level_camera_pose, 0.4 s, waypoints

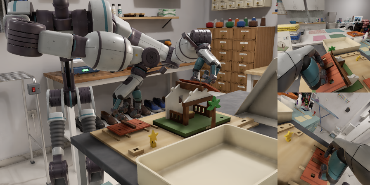R -55 344 974, -1 100 -1, -81 -1 -59, 14, tips 24 34 133, 26 83 135, 9 54 93. L 245 245 1069, -40 86 -30, -60 0 80, 2, tips 25 -41 134, 27 -71 135, 9 -55 82. Camera 396, -1 24 97, 100 3 0
R486586494499600499419499441014t500500500i500500500m500500500 L561561517460586470440500580002t500500500i500500500m500500500

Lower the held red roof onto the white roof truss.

Rt500500499 L561563517457585469439498579000t500497499i501503498
